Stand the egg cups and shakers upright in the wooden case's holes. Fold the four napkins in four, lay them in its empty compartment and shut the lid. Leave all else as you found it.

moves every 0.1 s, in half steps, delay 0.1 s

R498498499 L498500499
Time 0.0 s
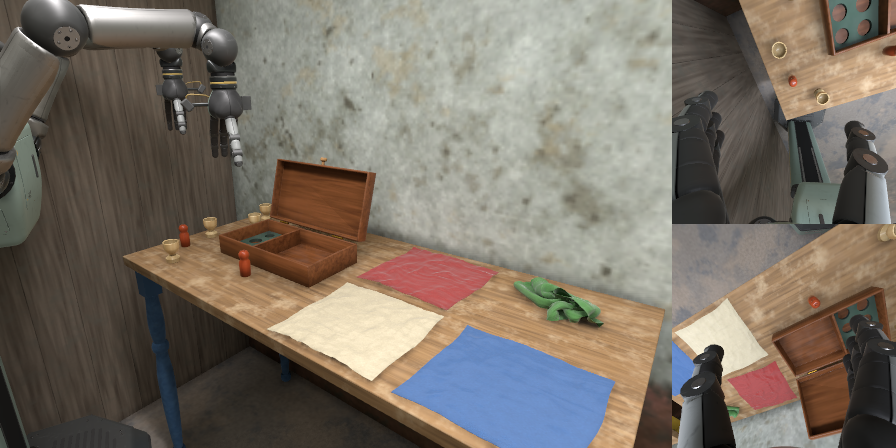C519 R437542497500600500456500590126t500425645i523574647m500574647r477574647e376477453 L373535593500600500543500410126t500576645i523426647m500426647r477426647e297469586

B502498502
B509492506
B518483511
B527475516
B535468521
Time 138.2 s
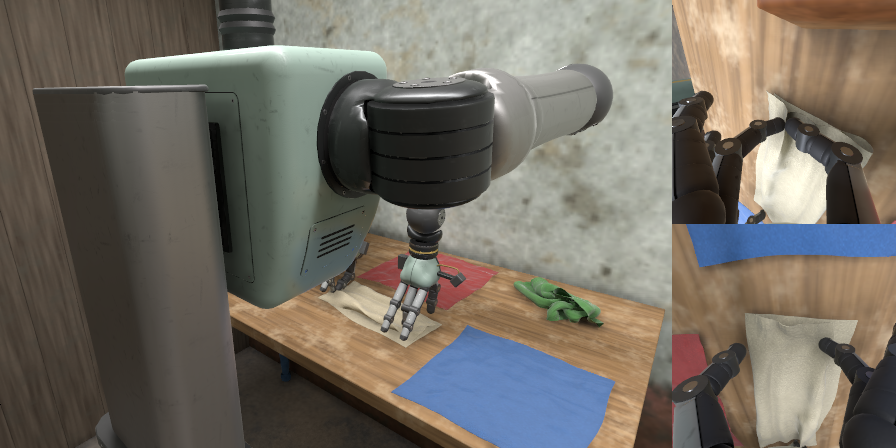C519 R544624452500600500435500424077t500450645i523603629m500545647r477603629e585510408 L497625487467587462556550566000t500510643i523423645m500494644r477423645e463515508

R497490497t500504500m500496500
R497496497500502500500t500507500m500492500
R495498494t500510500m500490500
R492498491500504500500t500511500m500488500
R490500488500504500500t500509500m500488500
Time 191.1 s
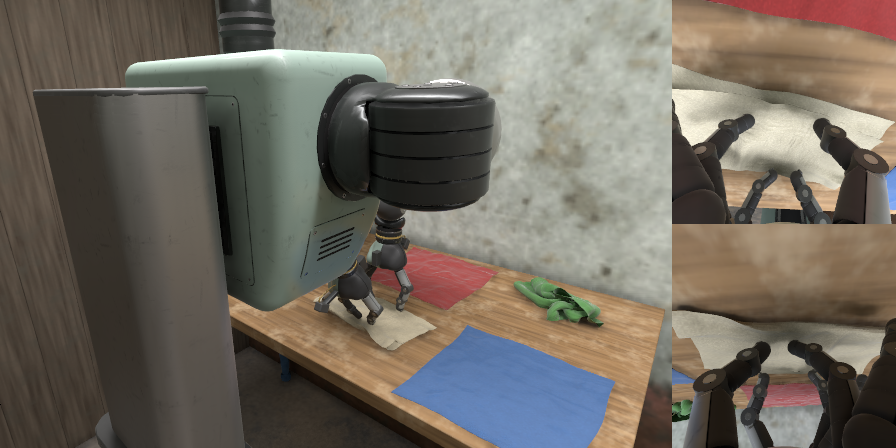C519 R512624454526591532424499565018t500477645i523600632m500513646r477599632e552517431 L527625471497600496576500435062t500541646i523397629m500461647r477398629e477506500

R496484501495508507500t500492500i500501499m500513500e507480496 L506482500496508501500
R496488501494508508500t500489500m500512500r500504496e513486494 L506486500495510504500
R494486502495510510500t500488500m500512500e518492493 L507484502494510505500
R494486502497510508500t500489500m500511500 L506486500493510504500
R494486502497510508500m500507500 L503486500494512502500
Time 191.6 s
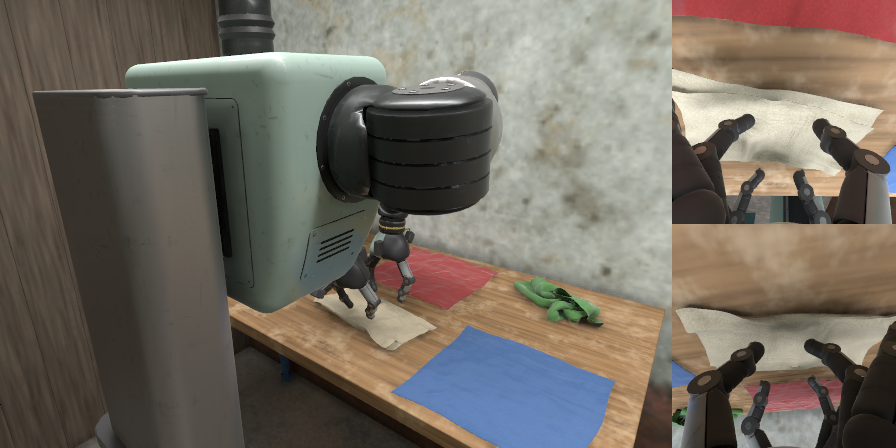C519 R511620454522594526429497570045t500468645i523601630m500531646r477599633e554512430 L528620471494600493571499430061t500540645i523397629m500461647r477398629e477503500

R494484502497510508500i500502498 L503486500494512502500
R496486501497510508500r500504496 L504486499495510504500
R494488500495510507500 L506486500495510504500
R496490501495508507500 L504488502496508501500
R496492501497506505500 L500492500497506500500
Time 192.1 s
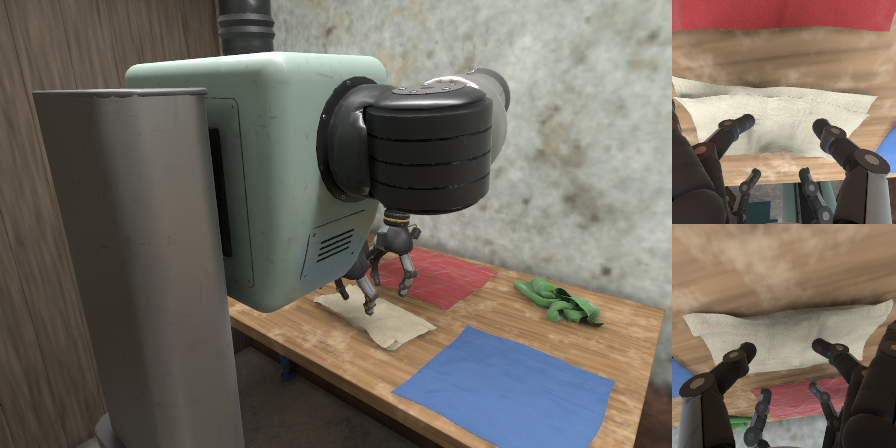C519 R509617455517596520436495577059t500461645i523601631m500537646r477598633e558511428 L529616472490599488563497423061t500540645i523397629m500461647r477398629e478501499

Rr500504496 L500496500498504501500
hold
L500500497
hold
Rr500504496
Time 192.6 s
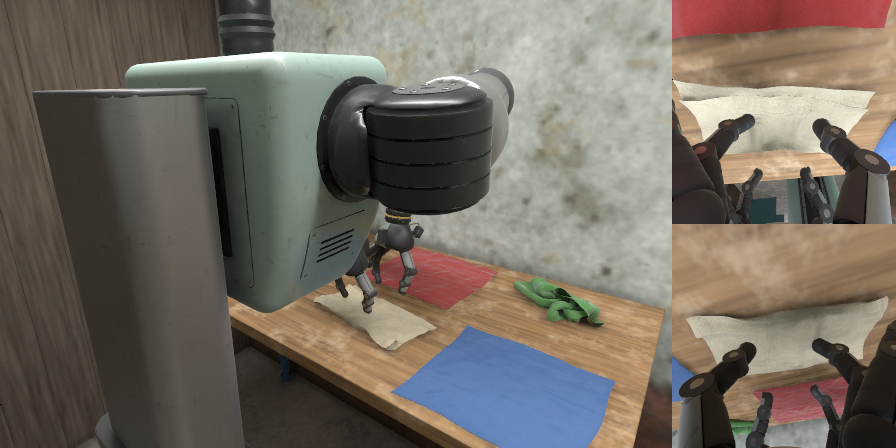C519 R509616455516597519439495579059t500461645i523601631m500537646r477598633e559511428 L530615472489599487561496421061t500540645i523397629m500461647r477398629e478501499

hold
R499500498 L499502498
R500506500498500501500 L500508500502500499500
R501514504496500501500r500504496 L501514504504500499500
R501522507496500501500 L502520506504500499500
R499526508496500501500 L502524506506500498500
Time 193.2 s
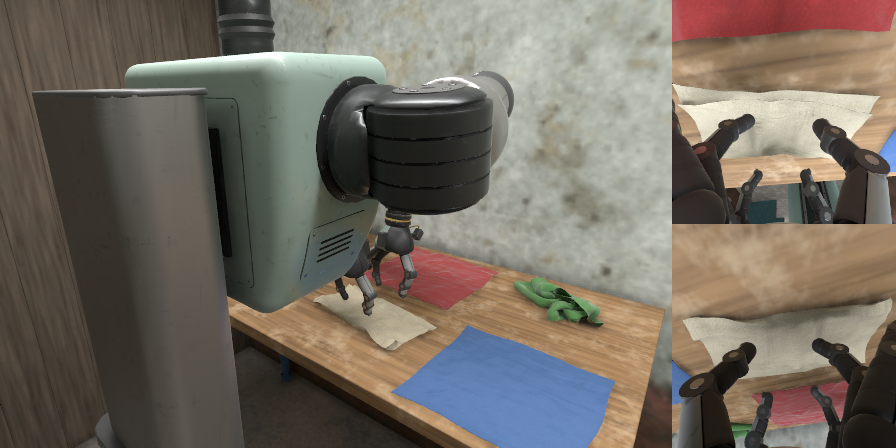C519 R509618456515597517439496579059t500461645i523601631m500537646r477597634e559512428 L530618473490599489561497421061t500540645i523397629m500461647r477398629e479502498

R499526508494500502500 L501526507506498498500
R501524507494500502500r500504497 L501526507506498498500
R501524504496500501500 L502526506
R500520503496500501500 L501520504504500499500e503524503
R498516501r500504496 L500516503e498524504
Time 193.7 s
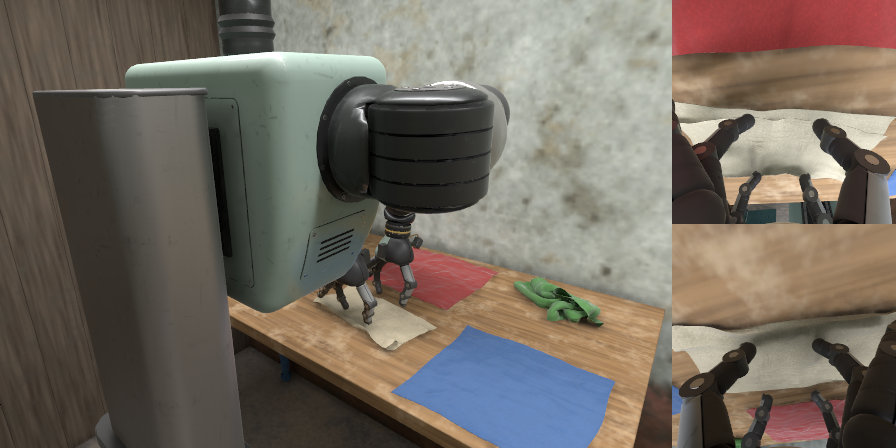C519 R509625458514598512439499579059t500461645i523601631m500537646r477599632e558517428 L531625475491599493562500421061t500540645i523397629m500461647r477398629e481506498

R498514501 L500514500e498524504
R499512498r500504497 L499512498e498514504
R500508497r500503498 L500508497
Rr500503497
hold
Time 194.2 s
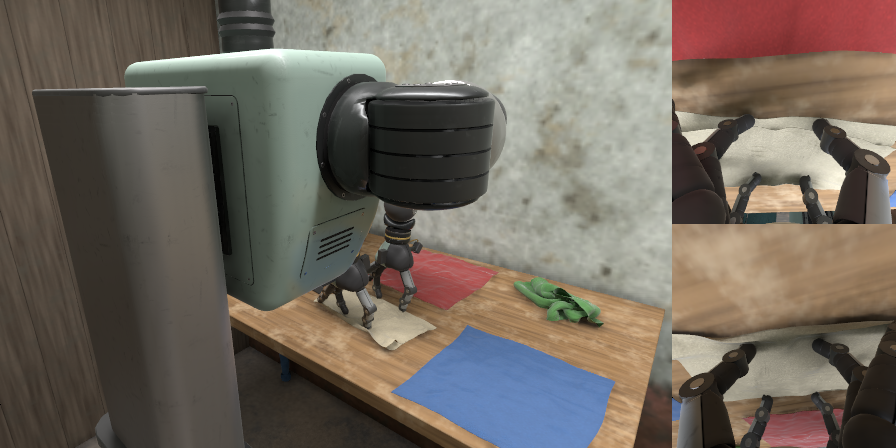C519 R509628459514598511439500579059t500461645i523601631m500538646r477602630e557520429 L531628476492599494562500421061t500540645i523397629m500461647r477398629e481511499

Rt500501500i500502498m500499500 Lt500499500
Rt500502500m500496500 Lt500498500m500503499
Rt500506499i500499500m500491499r500501499 Lt500493499i500503503m500511498r500502502
Rt500509499i500496503m500486498r500497502 Lt500488499i500506505m500518497r500505504
Ri500494505m500489499r500494504 Lt500487498i500506505m500517497r500506505
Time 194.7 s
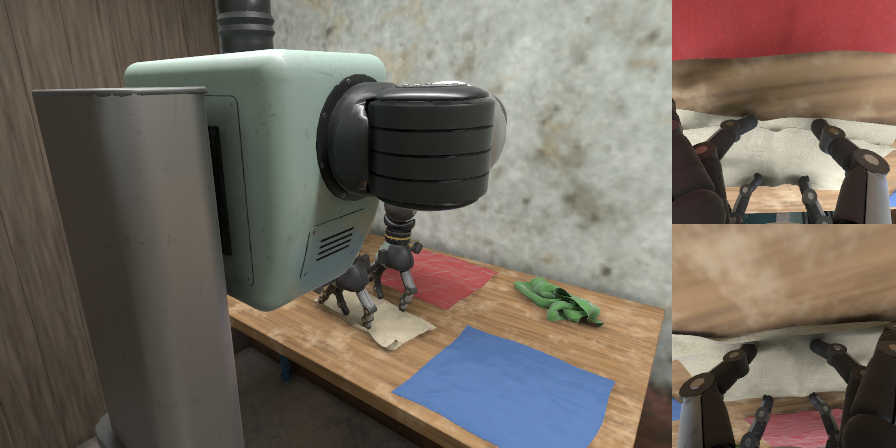C519 R509628459514599511439500579052t500463645i523599633m500533646r477599633e557520429 L531628475492599494562500421052t500537644i523398630m500467646r477398630e481511499

Rt500508499i500495504r500494504 Lt500489499i500506505r500506505
Rt500506500 L497502500i500506505m500504500r500506505
Rr500502498
Rt500501501i500503497m500502501r500507495 Lt500501501i500500499m500496502r500499499
Rt500498500i500508494m500506501r500513490 Lt500506501i500494495m500491502r500493495
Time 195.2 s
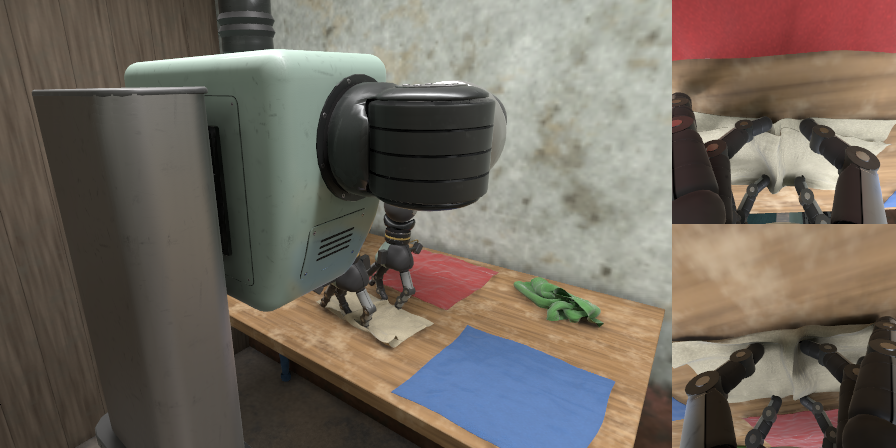C519 R509628458514599511439500579037t500470644i523592638m500525645r477588641e557520429 L531628476492599494562500421028t500526643i523407637m500480644r477407636e481511499

R498502501t500496500m500507501r500514489 Lt500508501i500491493m500489502r500491493
Rt500496501r500510492 Lt500509502i500492494
Rm500504501r500507494 Lt500508502m500494501
Rt500497501i500504496m500504501 Lt500507502
Rt500497501m500504501 Lt500507502m500497501
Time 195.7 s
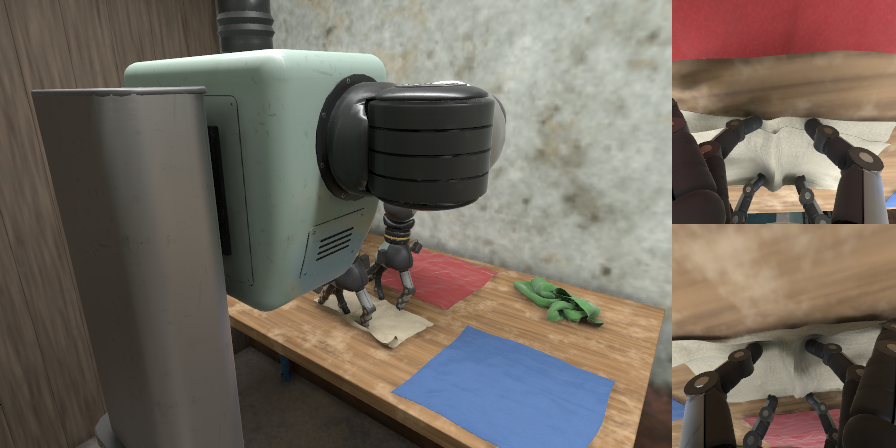C519 R509628459513599511439500579045t500468645i523598633m500530646r477601631e557520429 L531628476492599494562500421046t500532645i523398630m500469646r477398630e480511499

Rt500500501i500504496m500499500 Lt500501500m500501500
Rt500504500i500503497m500494499r500500499 Lt500496500i500501500m500507499r500501501
Rt500506499i500499500m500491498r500497503 Lt500492498i500504503m500512497r500504503
Ri500497502m500492499r500494505 Lt500490498i500507505m500513497r500508506
Rt500506499i500498502m500494499r500495504 Li500506505
Rm500497500 Lt500495500i500504503m500504500r500506505
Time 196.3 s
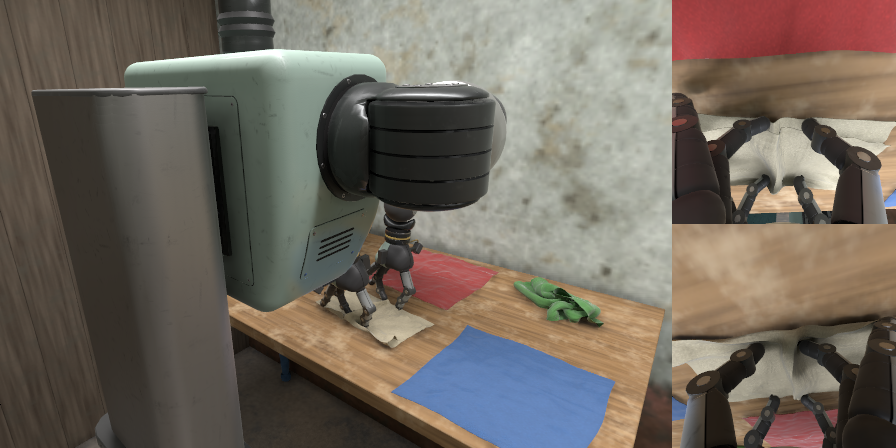C519 R509628459514599510439500579036t500470644i523593637m500524645r477597634e557520429 L531628475492599493562500421032t500528644i523405636m500478644r477402633e480511499

R499502498 L499502498i500499500m500501501r500506504
Rt500505500i500501499m500497500 Lt500499501m500498502r500503502
Rm500498500r500499501 Lt500502501i500495496m500495502r500496496
Rt500503500i500502499m500500501 Lt500504502m500494502r500489492
Ri500505497r500501499 Li500489491m500494501r500490492
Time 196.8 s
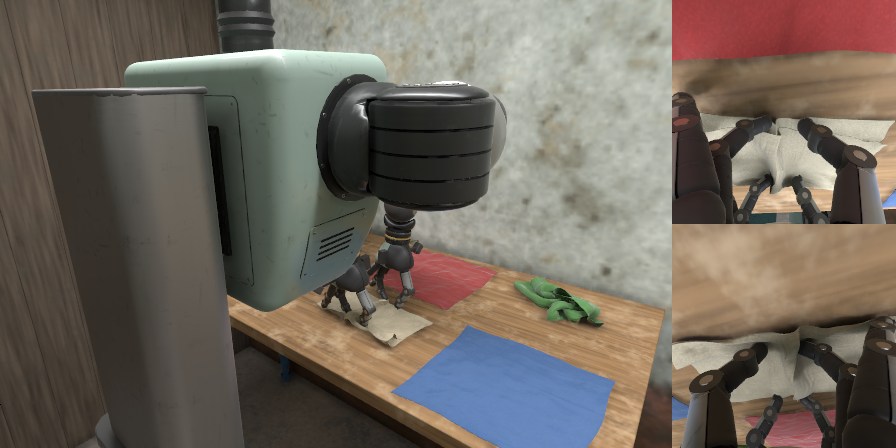C519 R509628458514598510439500579028t500474644i523590639m500520645r477594637e557520429 L531628475492599493562500421027t500524644i523407638m500479646r477406636e481511499

Ri500506495m500502501r500503498 Lt500505502m500495501
Ri500505496r500504497 Lm500496501r500498498
Ri500505496r500506495 Lt500506502m500496501r500496496
Rt500501501i500506495m500502501 Lt500506501i500499499r500496496
Ri500506495r500504496 L497500497498500501500t500506501r500496496
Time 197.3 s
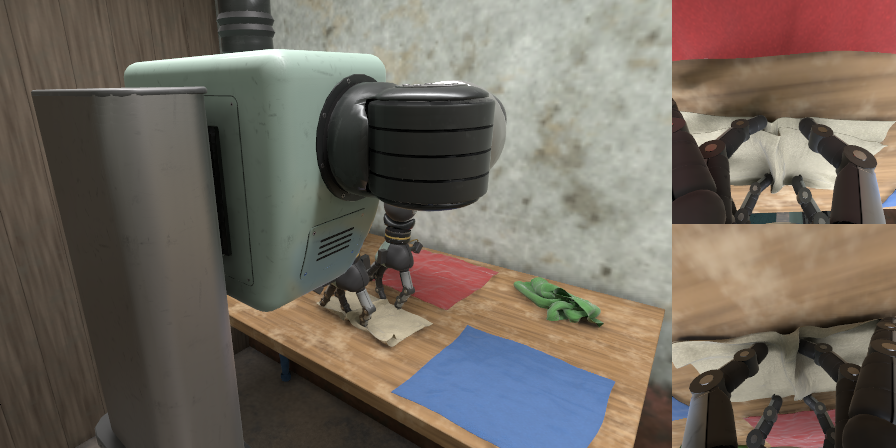C519 R509628458514598510439500579029t500474644i523595636m500521646r477596635e557520429 L531628476492599494562500421034t500525645i523397629m500474647r477400632e480511499

Rr500504496 L495494497497500505500t500506501
Rr500505496 L490494495495500507500
L489496491494500508500t500499500m500501500
Rt500502500i500503497 L491502492
Rr500503497 L496506498t500497499m500502499
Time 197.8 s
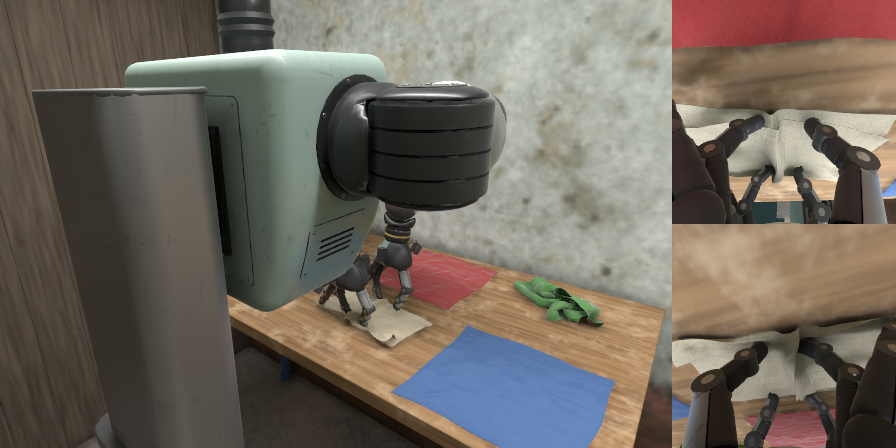C519 R509628459514599510439500579030t500474645i523598633m500522646r477599632e557520429 L529627474487599489562500421040t500530645i523397629m500472647r477400632e481511499

L497506500
L499506498
hold
Ri500503498r500503498 Lt500498500m500502500r500497497
Rt500501500m500501500 Lt500497500i500501501m500506499r500497498
Ri500504496m500502500r500504496 Lt500490498i500504503m500516496r500501500
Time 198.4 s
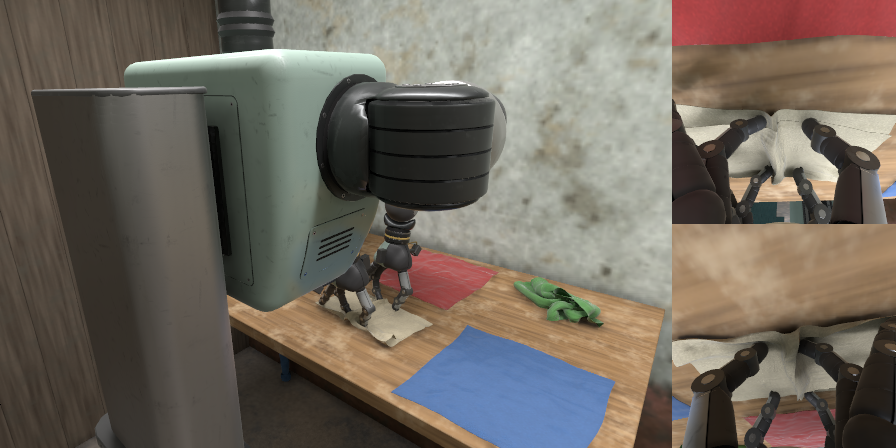C519 R509628458514598510439500579030t500474645i523597634m500522646r477598633e557520429 L529628474487599489562499421037t500528644i523397629m500474646r477400632e481511499

Ri500504496r500503497 L497506500t500483495i500506505m500524491r500504503
Rt500502500m500500501 Lt500481494i500506505m500524490r500506505
Rt500503499i500501499m500495499r500501500 Lt500487496i500506505m500514495r500506505
R497506500t500507498i500496503m500490497r500495504 Lt500495500i500506505m500501502r500507505
R499506498t500509498i500494505m500487496r500494505 Lt500503503i500507505m500490507r500507505
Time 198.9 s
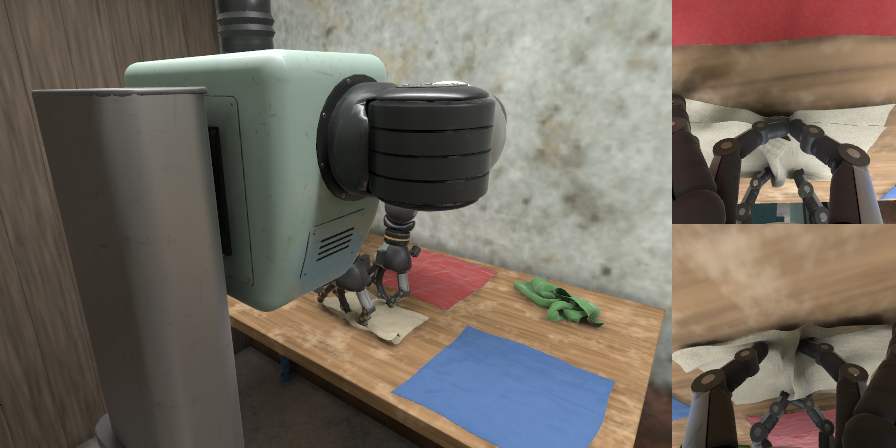C519 R509628459514599510439500579030t500474645i523602629m500522646r477603629e557520429 L528629474487599489562500421000t500512640i523404635m500499638r477405635e481512499

Rt500509498i500494505m500489497r500491507 Lt500505504m500489507
Rt500511497i500494505m500488496r500495504 Lt500506503i500501500m500490504r500499500
Rt500508498i500493505m500494498r500497502 Lt500507503i500493494m500491502r500493494
Rt500504500i500493504m500499501r500499501 Lt500508503i500490492m500491502
Rt500500501i500493504m500504502 Lt500509503i500488491m500492502r500494495
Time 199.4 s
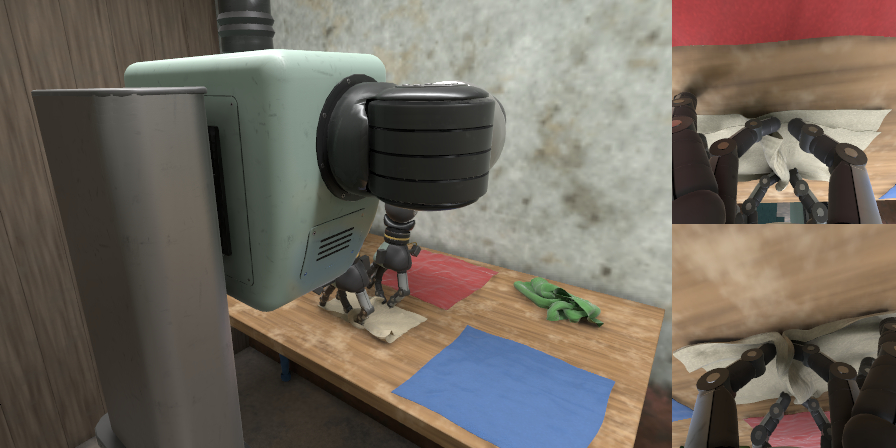C519 R509629459514599510439500579004t500484642i523594636m500506642r477590639e557520429 L528628475487599489562500421008t500513642i523409638m500488645r477408638e481512499

Rt500499502i500493504m500505503 Lt500509503i500493494m500492502r500494495
Ri500497502r500503498 Lt500510503i500496497m500492502
Rt500498502i500501500m500504502r500505496 Lt500510503r500495496
Ri500505497r500506495 Lt500510503i500498498m500493502
Ri500507496r500505496 Lt500510503m500493502r500495496
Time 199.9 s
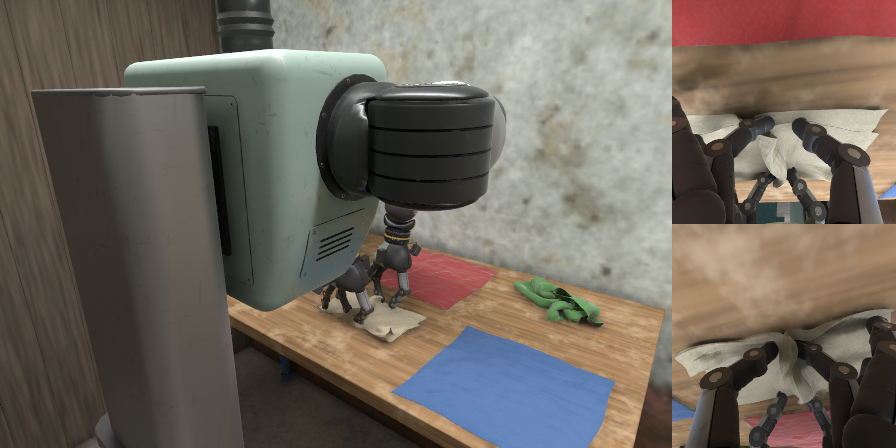C519 R509628459514598511439500579008t500485643i523587640m500511645r477592638e557520429 L529628475487599489562500421018t500518644i523399630m500482646r477406637e481511499

Ri500507495m500502501r500507495 Lt500510503i500499499m500493502r500497497
Rt500497502i500507495r500507494 Lt500510503i500498498r500496497
Ri500505496r500506495 Lr500496496
Ri500504497 Lm500494502
Ri500503498 Lt500509502r500496497
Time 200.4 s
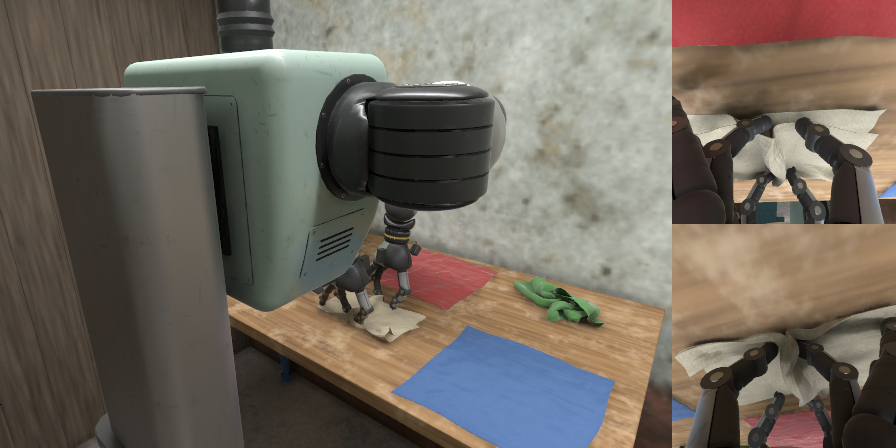C519 R509628459514598511439500579010t500485643i523596634m500512646r477598633e557520429 L529628475487599489562500421024t500521645i523399631m500479647r477404635e481511499

Rt500498501i500503498
Rt500497501m500502501r500501499 Lt500508502
Rt500496501i500502498m500504501r500502498 Lm500496501r500496497
Ri500503498m500505501r500503497 Lt500507502r500496496
Rt500495502m500506501
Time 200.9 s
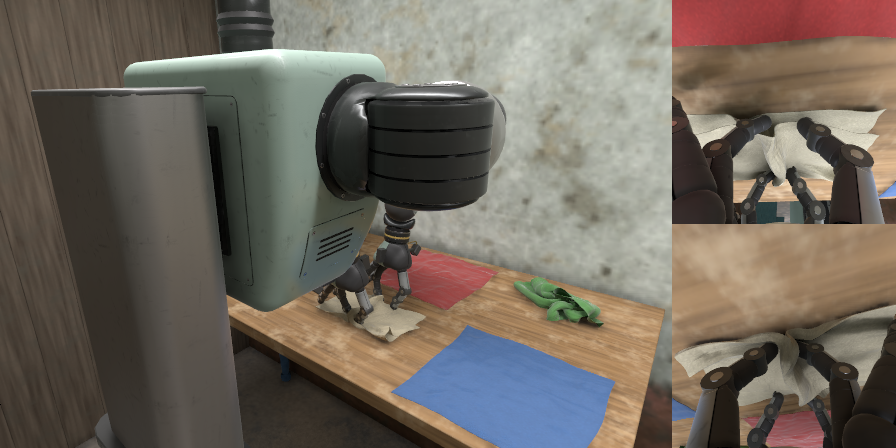C519 R509628459514598511439500579010t500485644i523600631m500513646r477600631e557520429 L529628475487599489562499421026t500523645i523399631m500479647r477401633e481511499

Rt500495502m500506501 Lt500506502r500497497
Rt500497502m500503501
hold
Rt500501500i500498502m500496499r500498502 Lm500497501
Rt500504499i500494505m500490497r500495504 Lt500505502
Rt500505498m500489496r500494505
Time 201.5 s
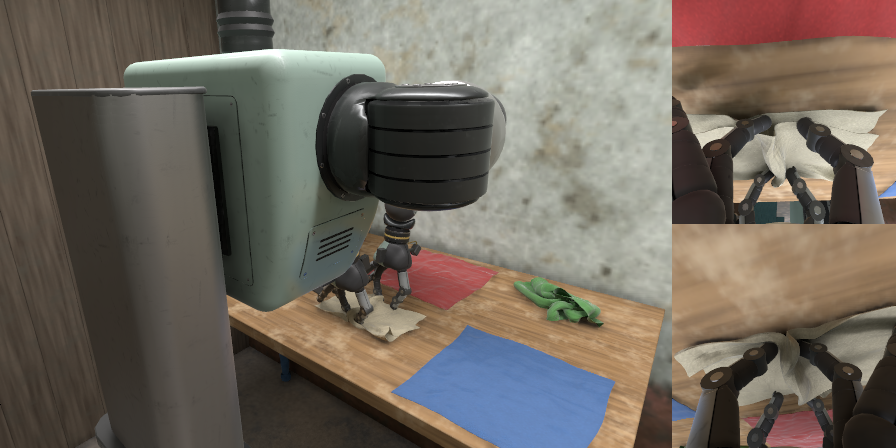C519 R509628459513598511439500579013t500484644i523602629m500516646r477602629e557520429 L529628475487599489562499421026t500523645i523399631m500479647r477398629e481511499

Rt500509497i500494505m500485494r500494505
R500504500t500511496i500494505m500486494r500494505 Lt500505502
Rt500515494i500494505m500480490r500493505 Lm500498501
Rt500516493i500493505m500479489r500493504
Ri500496503m500479488r500493504
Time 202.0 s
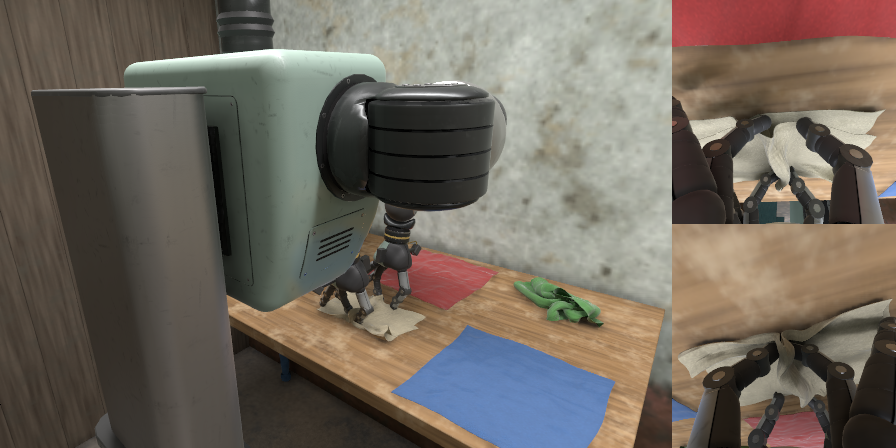C519 R509628459514599511439500579000t500488642i523594637m500506643r477593636e557520429 L529628475487599489562499421026t500522645i523399631m500479647r477398629e481511499

Rt500516493m500478488r500493504
Ri500498501r500493504 Lt500504501
Ri500499501r500494504 Lm500499500
Rt500517492r500494503
R499502498i500498501r500495503 L499504498
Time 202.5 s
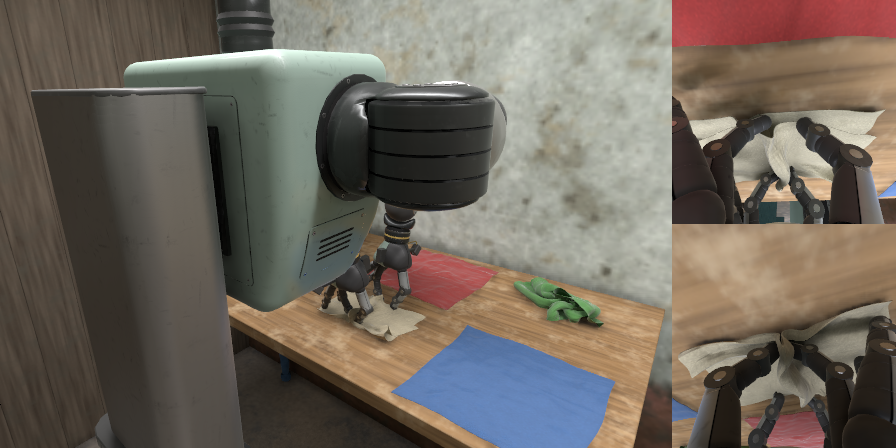C519 R509628459514599511439500579000t500488643i523588640m500506643r477583642e557520429 L529628475487599489562499421026t500522645i523399631m500479647r477398629e481511499

R499498498i500499501 L499498498
R500492500i500499501 L499492498
R500488500i500498501m500477487 L499486496t500504501
R499484498t500512495i500500499m500483492 L499486496t500503500m500496500
R500484497t500506498m500492497r500499500 L499488498t500498499m500499500
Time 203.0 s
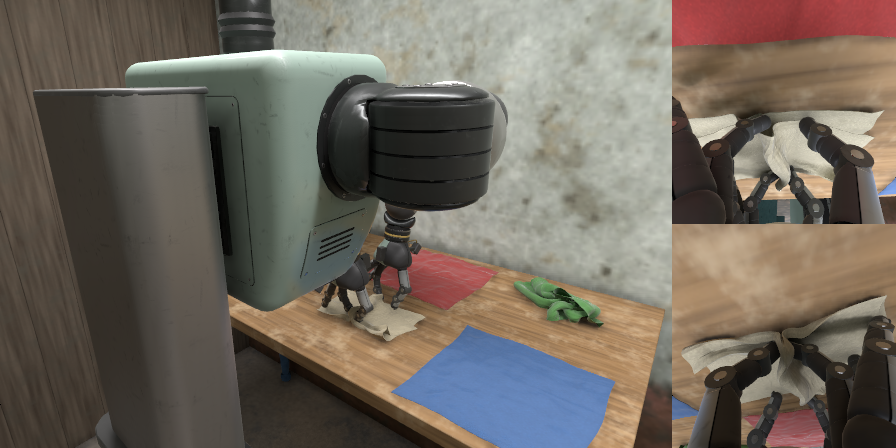C519 R509627459513599511439500579000t500489643i523587641m500506643r477578645e558519429 L529626475487599489562500421030t500526646i523399630m500479647r477398629e481510499

R500484497 L500492500t500501499m500497500
R499486498 L500494500t500504499m500494500
R499492498 Lt500508499m500491499
Lt500508500
Lm500495500
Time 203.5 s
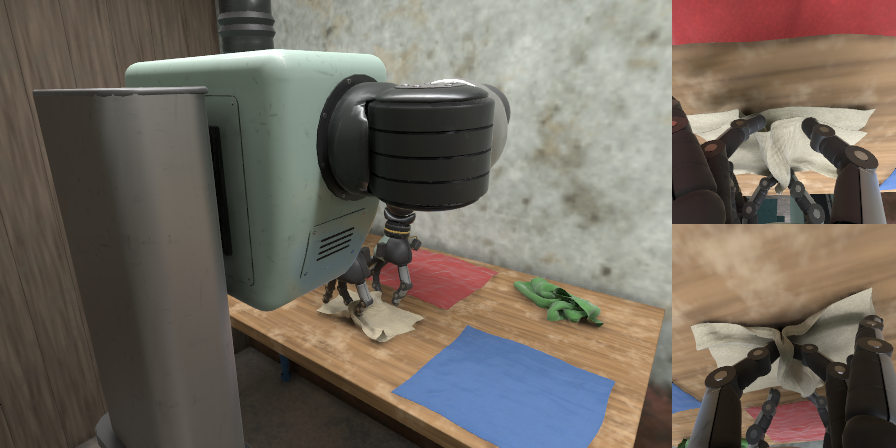C519 R509623459513599511439500579000t500488643i523583643m500506644r477577645e558517428 L529624475487599489562500421040t500529645i523399630m500472647r477397629e480509499

Lt500503500
hold
hold
L497498500498498501500t500503500m500497500
L494496500497496503500t500506500m500494500
L493494501497494505500t500509500m500491500
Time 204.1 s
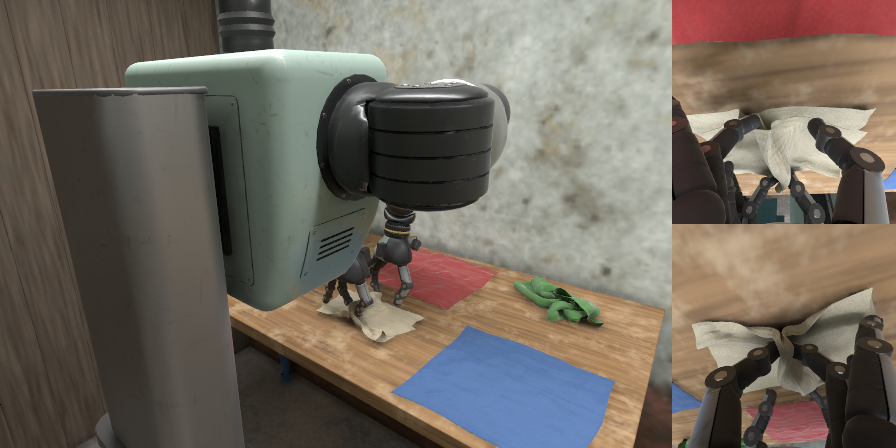C519 R509623459513599511439500579000t500488643i523583643m500506644r477577645e558517428 L528625475487599489562500421050t500535645i523399630m500467647r477397629e480509499

L491492502497494505500t500508500m500492500
L493492504495492504500
L491492505495492504500
L490496504497494505500
L490498501497494505500
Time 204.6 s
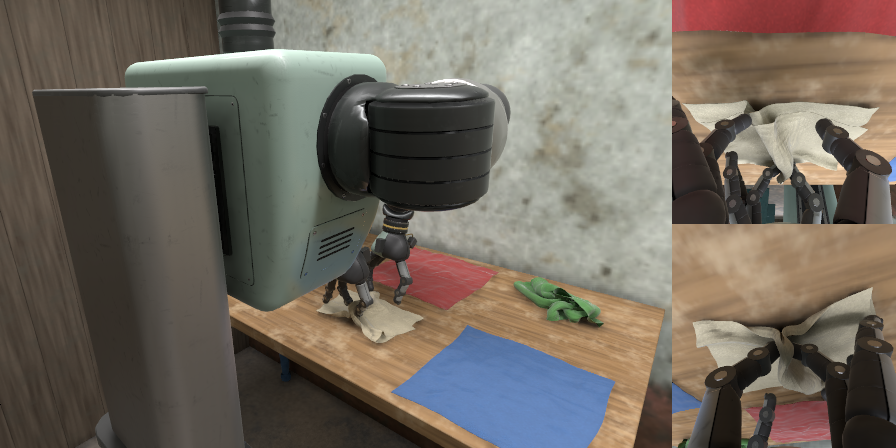C519 R509624459513599511439500579000t500488643i523583643m500506644r477577645e558517428 L526623476483597484567500426068t500544645i523399630m500458647r477397629e479509500

R500498497 L490506501
L490512501
L492514499
L494514500
L497514500
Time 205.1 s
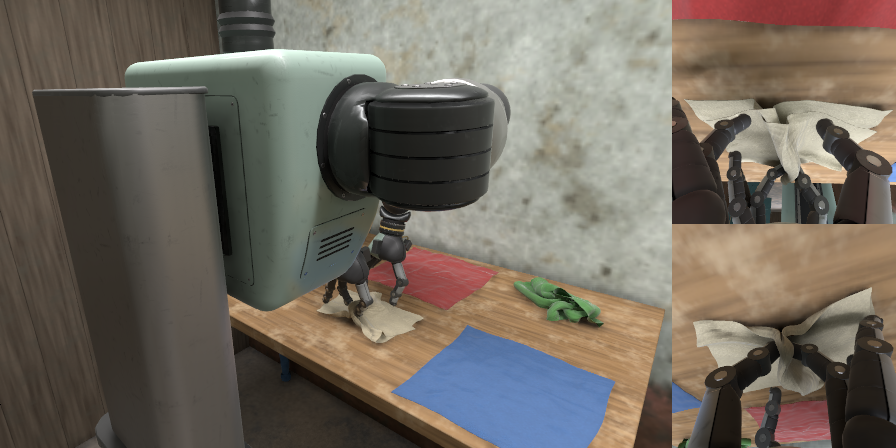C519 R509623459513599511439500579000t500488643i523583643m500506644r477577645e558517428 L524625477481597482569500428069t500544645i523399630m500457647r477397629e478510501

L499514498
L500512497
L500510497
hold
L499504498t500499500i500499499m500502500
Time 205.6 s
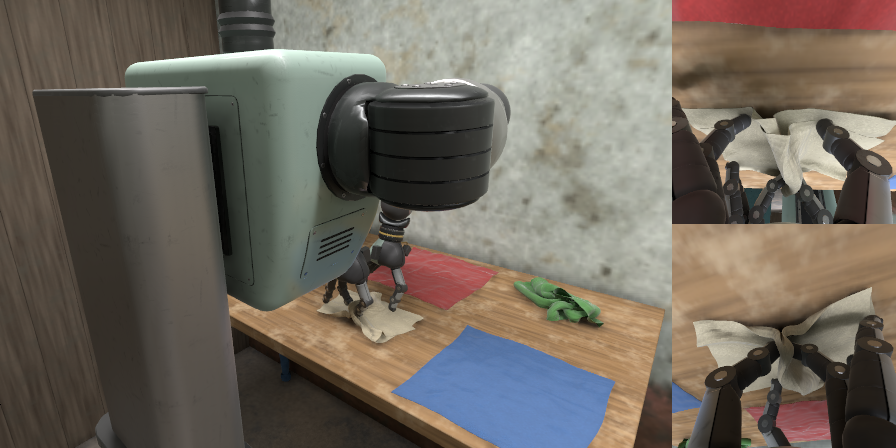C519 R509623459513599511439500579000t500488643i523583643m500506644r477577645e558517428 L524628477481597482569500428069t500544645i523399630m500457647r477397629e478513500

Lt500497500m500505500r500501501
Lt500493499i500502501m500510499r500504504
Lt500491499i500505504m500514498r500506505
Lt500488499i500507505m500516498r500506505
Lt500488499i500505504m500512499r500506505
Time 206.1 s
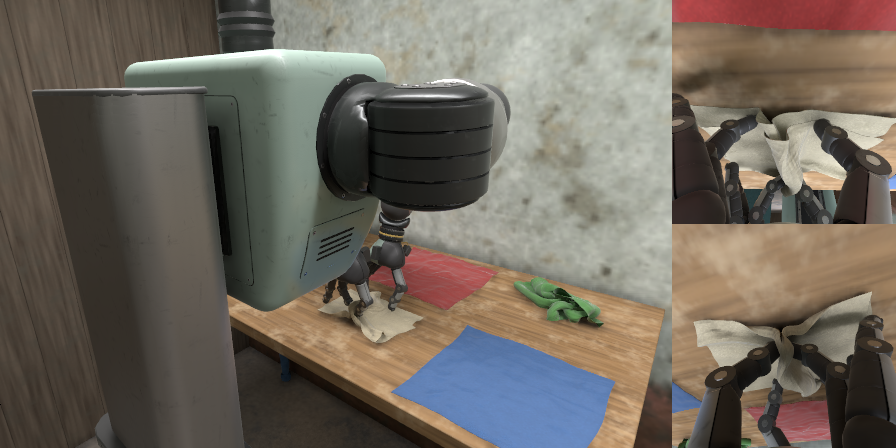C519 R509623459513599511439500579000t500488643i523583643m500506644r477577645e558517428 L524628477482597482569500427055t500540644i523405635m500467645r477402633e478513500

Li500501501m500506500r500505504
L496504498t500496500i500496497m500499501r500502501
Lt500502501m500492502r500496496
Lt500505501i500490492m500489501r500491493
Lt500506501i500490492m500489501
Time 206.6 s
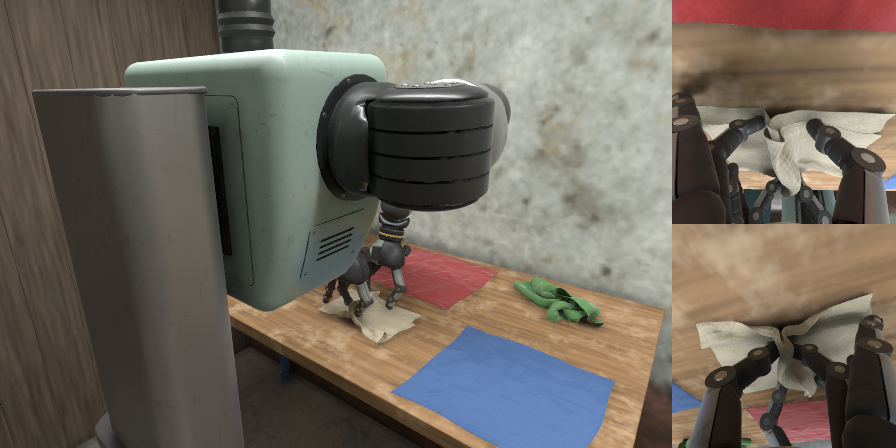C519 R509623459513599511439500579000t500488643i523583643m500506644r477577645e558517428 L524628477482597482569499428043t500533644i523407637m500472646r477404635e478513501

Lt500507501m500489501r500495496
Lt500507501m500491501
Lt500507501i500498498
Rt500507498 Lt500504501m500496501
Lt500501501m500499501
Lt500496500i500500499m500507500r500501501
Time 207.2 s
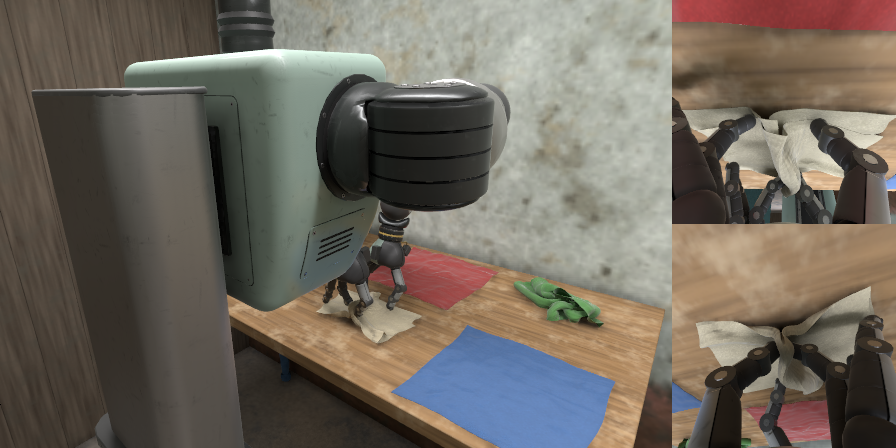C519 R509623459513599511439500579000t500488643i523583643m500506644r477577645e558517428 L524628477482597482569500428057t500537645i523398630m500463646r477398629e478513501

Rt500507497m500491496 Lt500492499i500502502m500513498r500504504
Lt500488498i500505504m500519497r500506505
Lt500484497i500506504m500521495r500507506
Li500506505m500513497r500506505
Lt500491499i500507505m500505500r500506505
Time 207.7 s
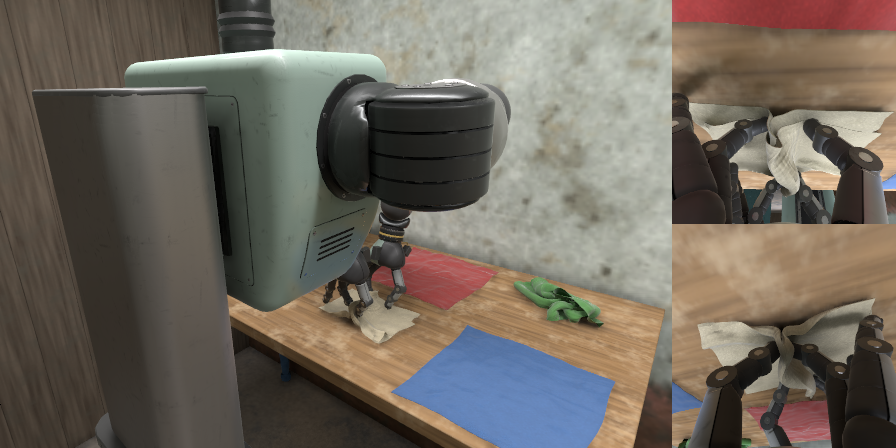C519 R509623459513599511439500579000t500489644i523583643m500507644r477577645e558517428 L524628476482597482569499427027t500527643i523406636m500483643r477403634e478513501

Lt500495500i500506504m500499501r500505504
Lt500499501i500501500m500495502r500501500
Lt500505502i500492494m500491503r500495496
R499500498 L497504500t500508502i500486489m500488503r500491492
Lt500509502m500490502r500491493
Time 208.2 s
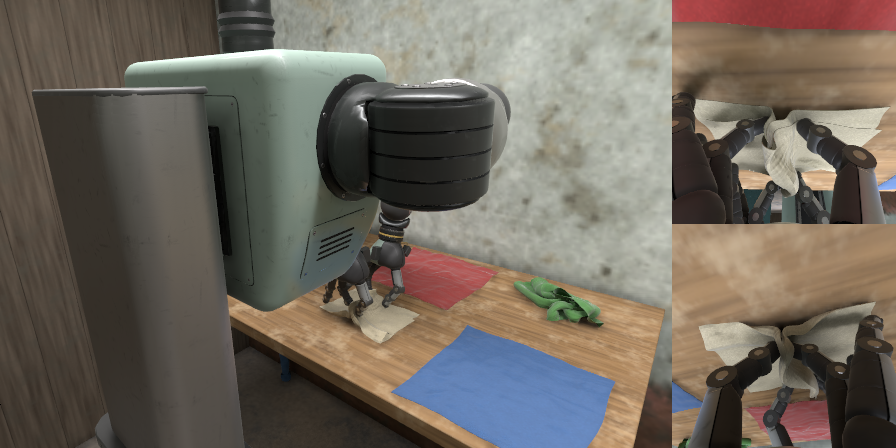C519 R509623459513599511439500579000t500489644i523583643m500507644r477577645e558517428 L524628477482597482569500427025t500523643i523407637m500479645r477408638e478513501

Lt500510502m500491501
Lt500510503m500492502
Lt500510503m500492502r500496497
Lt500505502m500498501r500496496
Lt500499500i500501501m500504499r500497498
